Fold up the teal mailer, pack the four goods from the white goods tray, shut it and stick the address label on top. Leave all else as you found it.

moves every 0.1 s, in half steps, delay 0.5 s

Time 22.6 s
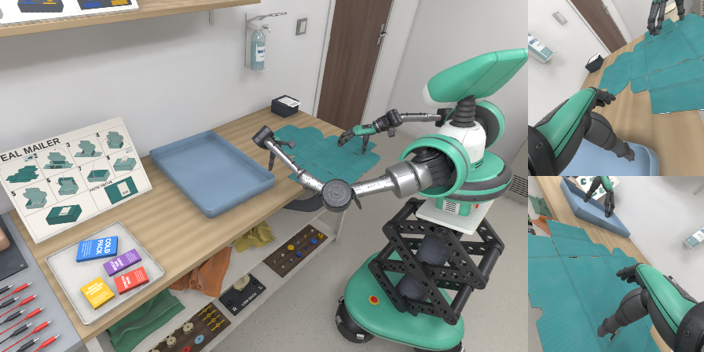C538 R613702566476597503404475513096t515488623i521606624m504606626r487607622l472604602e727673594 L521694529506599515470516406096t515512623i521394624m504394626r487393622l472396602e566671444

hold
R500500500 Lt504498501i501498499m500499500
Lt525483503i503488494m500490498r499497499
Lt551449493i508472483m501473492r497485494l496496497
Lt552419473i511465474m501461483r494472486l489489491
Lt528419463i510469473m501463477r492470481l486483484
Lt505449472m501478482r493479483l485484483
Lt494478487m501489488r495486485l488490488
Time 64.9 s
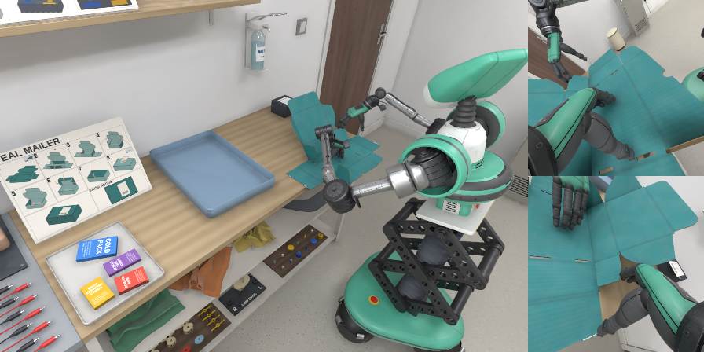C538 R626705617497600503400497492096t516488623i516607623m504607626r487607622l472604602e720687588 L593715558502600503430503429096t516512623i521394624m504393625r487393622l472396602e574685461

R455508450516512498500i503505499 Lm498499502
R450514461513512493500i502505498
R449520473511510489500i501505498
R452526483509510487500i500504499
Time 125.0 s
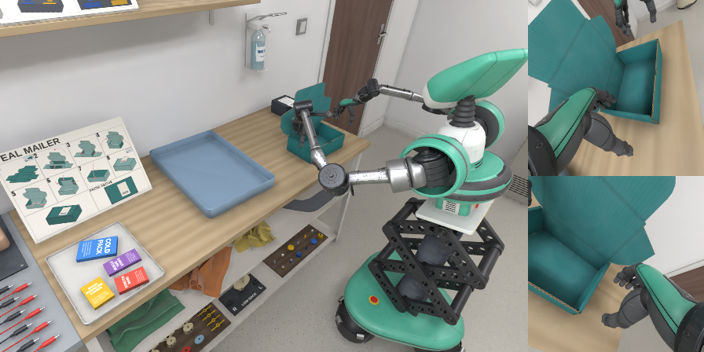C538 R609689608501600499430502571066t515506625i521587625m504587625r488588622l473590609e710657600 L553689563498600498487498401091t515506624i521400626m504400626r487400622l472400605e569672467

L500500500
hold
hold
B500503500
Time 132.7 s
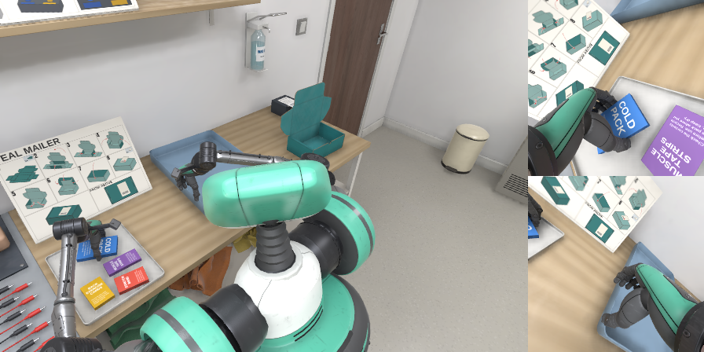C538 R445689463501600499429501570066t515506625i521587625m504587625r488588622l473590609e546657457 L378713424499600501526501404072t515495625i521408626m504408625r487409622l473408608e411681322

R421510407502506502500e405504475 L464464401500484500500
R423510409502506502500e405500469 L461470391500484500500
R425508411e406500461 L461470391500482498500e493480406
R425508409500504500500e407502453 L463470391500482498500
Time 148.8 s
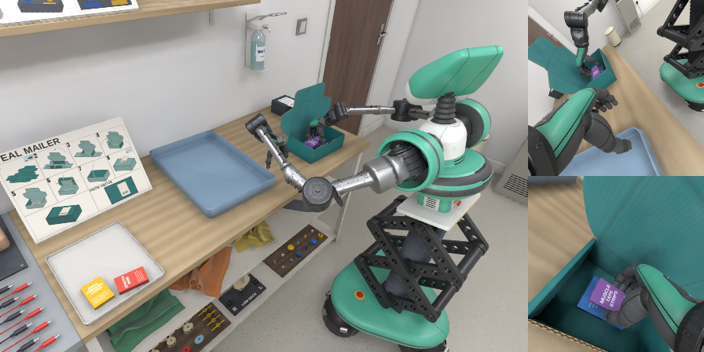C538 R572707586500600500434500575045t514513624i521573625m504574624r487574622l473570609e671666593 L522689517500600500427500431074t515498625i521409625m504409625r488408622l474410609e550668442

Rt500498500i500503500m500503500r500503500l500503500
Rt500495500i500507500m500506500r500507500l500507500
Ri500509500m500508500r500509500l500514500
Rt501498500l501510500
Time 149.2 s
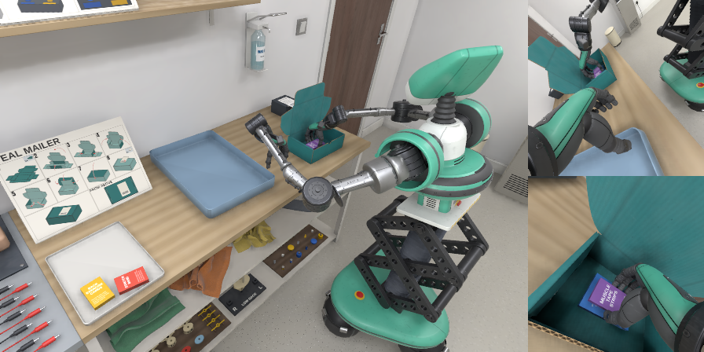C538 R572711586500600500434500575047t514512625i521574625m504575625r487575622l473571609e671667593 L522689517500600500427500431074t515498625i521409625m504409625r488408622l474410609e550668442

Rm500504501r501504500
R500494498t501501500r501501500l500503500
R500462498
R500428498
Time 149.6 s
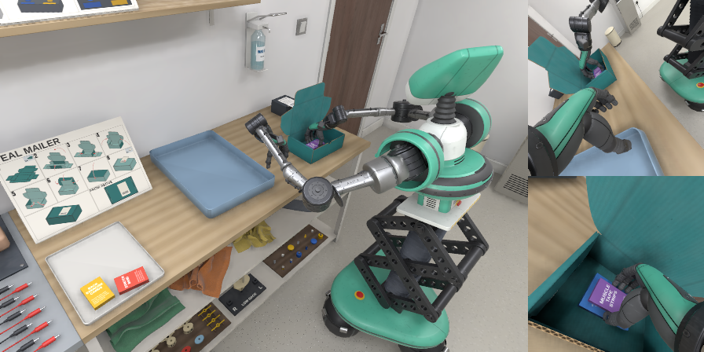C538 R572711586500600500434500575054t514510625i522578625m504578625r487579622l473575609e671667593 L522689517500600500427500431074t515498625i521409625m504409625r488408622l474410609e550668442

R497412492500502500500
R496422480500504500500t500498500i499503500m500503500r500502500l500502499
R488442459500506500500t500497500i499504500m500504500r500503500l500503499e467470489
R482466435500508500500r500503500
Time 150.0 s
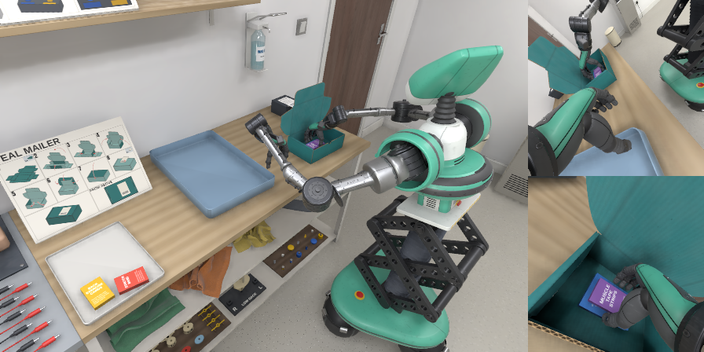C538 R572710586500600500434500575063t515507624i522585625m504585625r487586622l473586610e671666593 L522689517500600500427500431074t515498625i521409625m504409625r488408622l474410609e550668442

R476482416500512500500
R474494402500514500500
R474498396502514500500
R474500396500514500500e432490442
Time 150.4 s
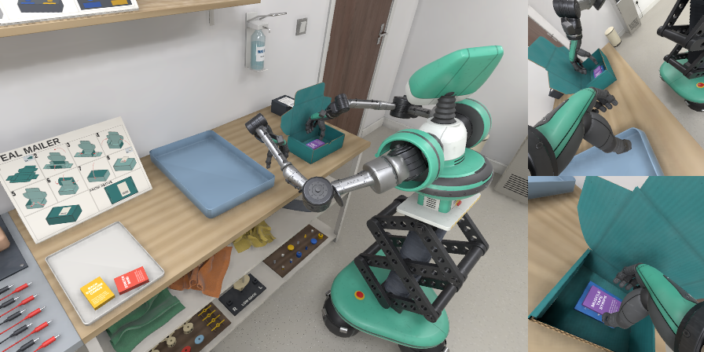C538 R572695585500600500435500576063t515508625i521585625m504586626r488586622l473588609e668661593 L523689517500600500427500431074t515498625i521409625m504409625r488408622l474410609e550668442

R472498398500514500500e436468442
R475498406500514500500e442450443
R484498439e464462463
R496500476
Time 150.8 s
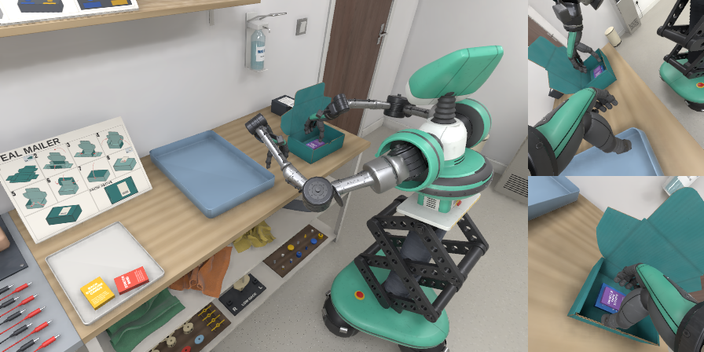C538 R567691569500600500441500581069t515505625i521589625m504589626r488589622l472591609e658659587 L522689517500600500427500431074t515498625i521409625m504409625r488408622l474410609e550668442

hold
hold
hold
hold
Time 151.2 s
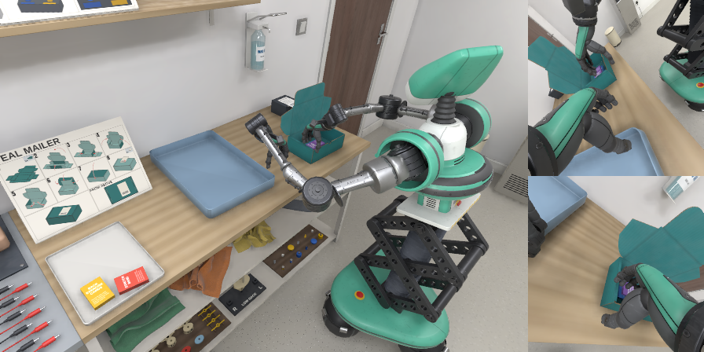C538 R562691548500600500450500586069t515505625i521589625m504589626r488589622l472591609e644653575 L522689517500600500427500431074t515498625i521409625m504409625r488408622l474410609e550668442

hold
B500503500
B500508500
B500513501
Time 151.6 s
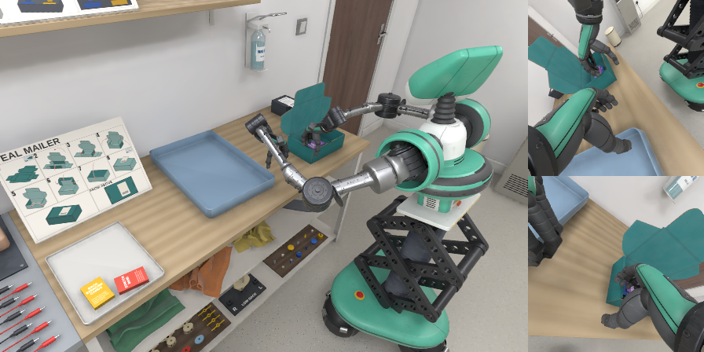C538 R561691545500600500451500587069t515505625i521589625m504589626r488589622l472591609e643651573 L523689517500600500427500431074t515498625i521409625m504409625r488408622l474410609e550668442

B499517501
B499521501
R500498498 B499525501
B500528501
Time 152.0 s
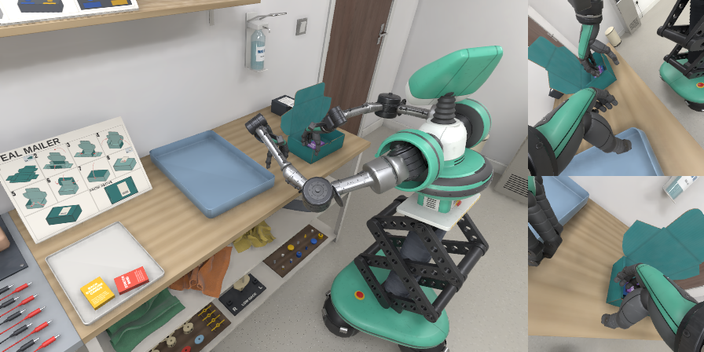C538 R561691545500600500451500587069t515505625i521589625m504589626r488589622l472591609e642651573 L522689517500600500427500431074t515498625i521409625m504409625r488408622l474410609e550668441

B499532502
B499536502
B499540502
B499543502
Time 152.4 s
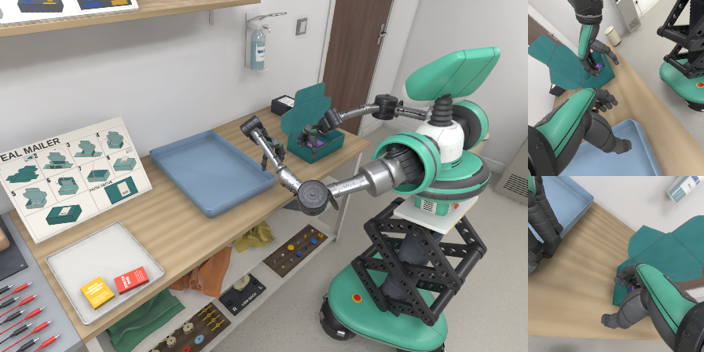C538 R556691540500600500450500587069t515505625i521589625m504589626r488589622l472591609e637651569 L517689512500600500428500431074t515498625i521409625m504409625r488408622l474410609e545668437

B498546502
B498549502
B499552502
B499554503
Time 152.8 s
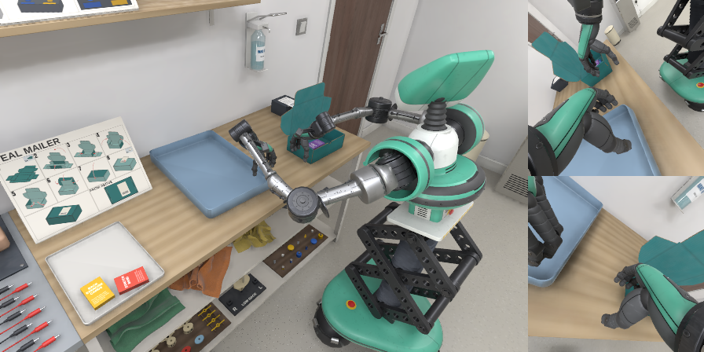C538 R546691531500600500450500587069t515505625i521589625m504589626r488589622l472591609e627651560 L508689503500600500428500431074t515498625i521409625m504409625r488408622l474410609e536668427

B498557503
B498559503
B498561503
B498562503
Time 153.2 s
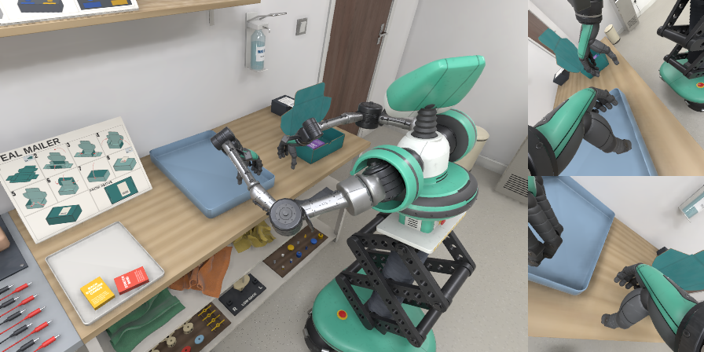C538 R532691517500600500449500586069t515505625i521589625m504589626r488589622l472591609e613651546 L494689489500600500428500430074t515498625i521409625m504409625r488408622l474410609e522668414

B498564503
B498565503
B498565503
B498565503
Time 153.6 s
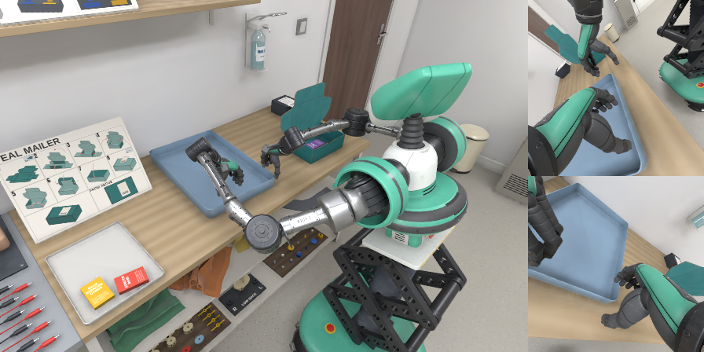C538 R515691500500600500449500586069t515505625i521589625m504589626r488589622l472591609e595651530 L477689472500600500429500430074t515498625i521409625m504409625r488408622l474410609e505668397

B499566503
B498566503
B498566503
B498565503
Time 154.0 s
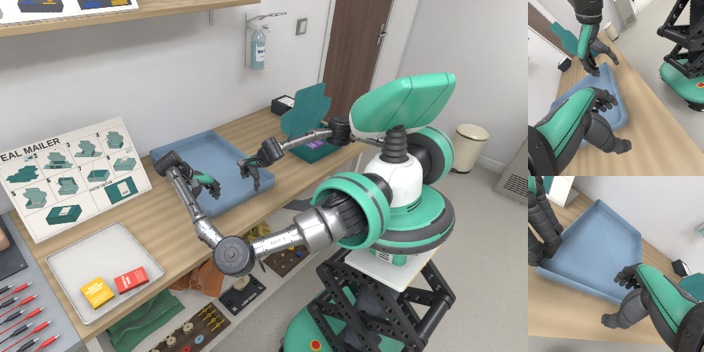C538 R495691481500600500448500585069t515505625i521589625m504589626r488589622l472591609e576651511 L457689452500600500430500429074t515498625i521409625m504409625r488408622l474410609e487668377

B498564503
B498563503
B498562503
B499560503
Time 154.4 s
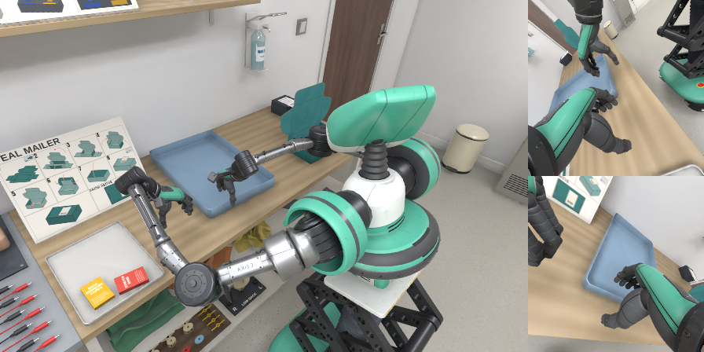C538 R475691461500600500447500585069t515505625i521589625m504589626r488589622l472591609e555651492 L438689431500600500430500428074t515498625i521409625m504409625r488408622l474410609e468668357

B498557503
B498555503
B498553503
B499551502
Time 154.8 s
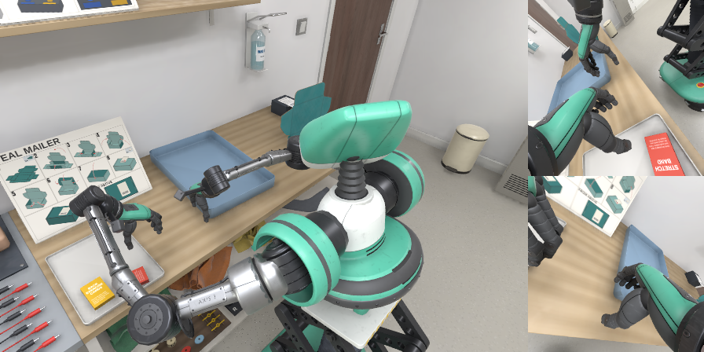C538 R456691440500600500446500584069t515505625i521589625m504589626r488589622l472591609e536651473 L418689411500600500431500428074t515498625i521409625m504409625r488408622l474410609e449668337

B499548502
B499544502
B499541502
B499537502
